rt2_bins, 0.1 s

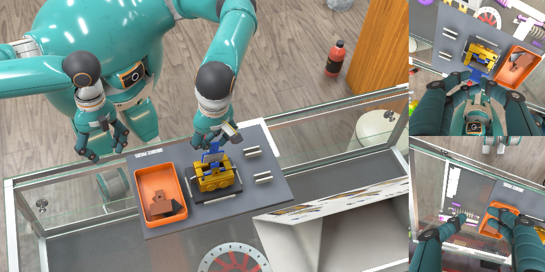R 416 -172 148, 12 -4 -99, -7 100 -5, 36, tips 0 -27 146, 12 26 147, -12 26 146. L 541 33 168, -12 6 -99, 4 -100 -6, 2, tips 0 11 145, 12 -18 147, -12 1 141. Camera 1065 -325 1054, -50 32 -81, 55 83 -1

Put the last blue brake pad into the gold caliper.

0 128 128 128 128 128 128 181 128 128 128 128 128 128 128 128 128 128 129 127 124 129 129 255 128 128 128 128 128 128 128 128 128
